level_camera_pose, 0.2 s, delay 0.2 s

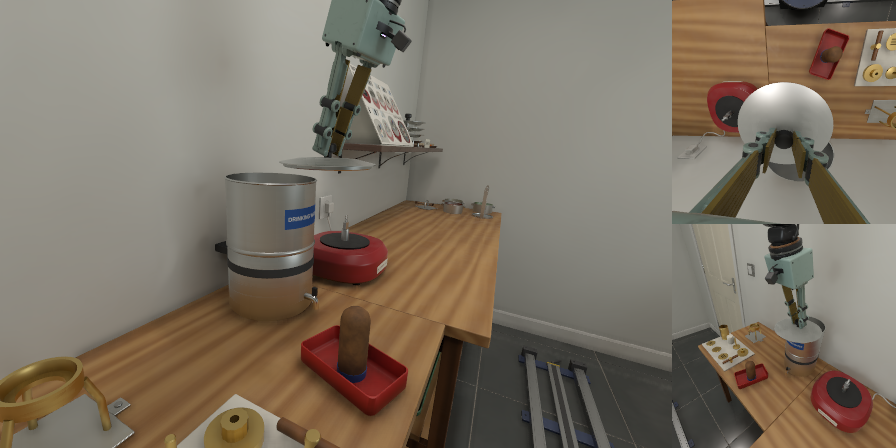R -12 0 654, -25 95 20, -59 1 -80, 32. Camera 372, 1 25 97, 100 -6 0
R497500414475595520441501420032

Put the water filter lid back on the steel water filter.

R473500418471594518446500416022
